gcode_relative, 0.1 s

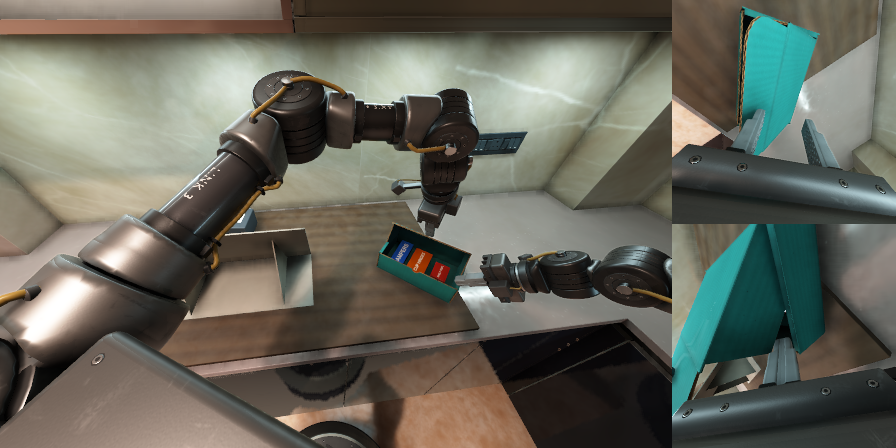R 570 -149 103, 15 69 -71, -15 -69 -71, 0. L 619 -43 232, 34 -17 -92, 91 -20 37, 50. Base. Head 22 42. Camera 128 31 614, 69 28 -67, 37 -93 0

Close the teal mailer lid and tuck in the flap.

T1 G91 G1 X0.0 Y0.4 Z-3.5 A0.0 B0.0 C0.0 S0.2
T2 G91 G1 X-3.5 Y1.0 Z-3.9 A-0.1 B0.0 C-0.2 S50.2
